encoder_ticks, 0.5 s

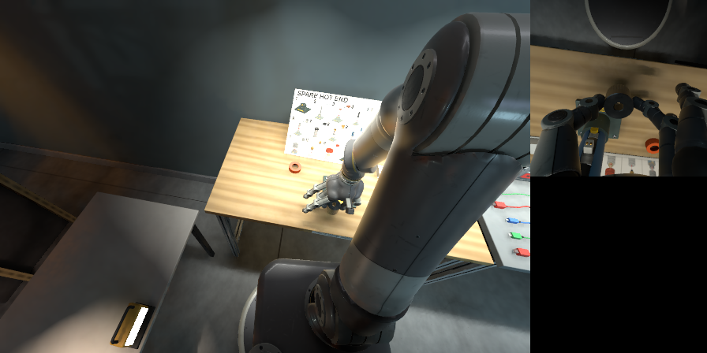R joints -5 12 -17 139 -2 34 -113, 396 -63 905, 0 0 -100, 5 100 0, 42, tips 0 -34 175, 30 101 174, 0 32 178, -30 99 175. Torso joints 747. Base. Head 4 55. Camera 12 162 1606, 58 4 -82, 7 -100 0
1987,2180,1856,3635,2027,2435,761,42,0,-34,175,30,101,174,0,32,178,-30,99,175,747,0,0,2048,2096,2671

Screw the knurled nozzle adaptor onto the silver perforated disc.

2012,2081,1867,3501,1884,2708,464,27,0,-16,170,30,97,176,0,4,168,-30,95,177,747,0,0,2048,2095,2671
